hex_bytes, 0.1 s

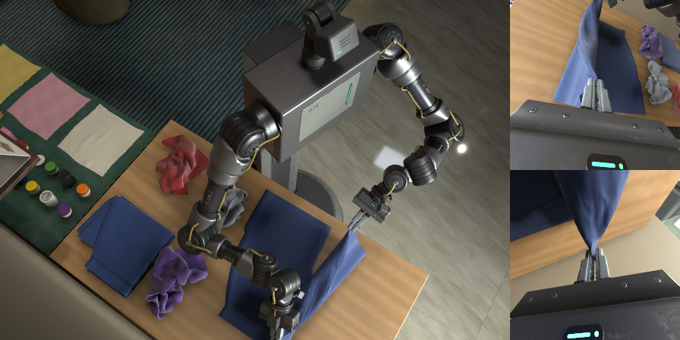R 22 1554 216, -12 76 -64, 86 -25 -45, 5. L 273 1481 549, -56 66 -50, -77 -21 60, 3. Base. Camera 2482, -2 89 46, 100 3 0

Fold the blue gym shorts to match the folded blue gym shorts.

7F77A17D77E07FD800F097E98C1824800800800F1D800800800
